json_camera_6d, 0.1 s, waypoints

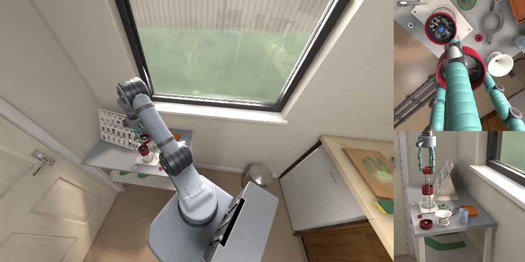R -356 49 893, 0 67 74, 15 -73 67, 73. Base. Camera 991, 0 -67 -75
{"arm": {"position": [-0.356, 0.049, 0.893], "rotation": [-0.989, -0.111, 0.098, 0.148, -0.732, 0.665], "gripper": 0.073}, "base": [0.000, 0.000, 0.000]}

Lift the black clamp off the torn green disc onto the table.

{"arm": {"position": [-0.407, 0.080, 0.939], "rotation": [-0.989, -0.109, 0.096, 0.145, -0.734, 0.664], "gripper": 0.064}, "base": [0.000, 0.000, 0.000]}
